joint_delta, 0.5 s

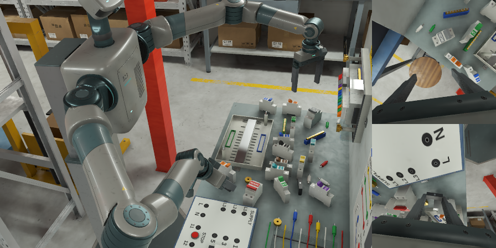R joints 80 56 -110 138 -139 46 -138, 465 -129 41, 32 49 -81, -84 54 0, 51. L joints 94 44 -104 64 -83 81 -31, 731 434 113, 0 0 -100, -77 -64 0, 114. Torso joints 769. Base. Camera 623 -989 977, -25 76 -61, 97 24 -9

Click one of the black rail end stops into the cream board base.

R672281443407893722391487 L501501500502500501501500 T499 B500500500
